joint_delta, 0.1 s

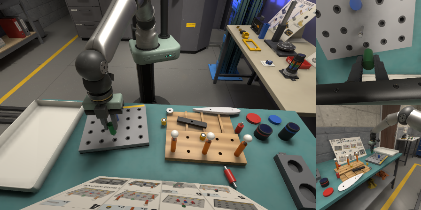R joints 14 56 -22 59 21 63 -21, 678 -279 111, 9 -2 -100, 24 97 0, 21. Torso joints 504. Base. Camera 1044 -209 538, -69 19 -70, 27 96 -1

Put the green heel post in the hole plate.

R505508503504502486495480 B500500500
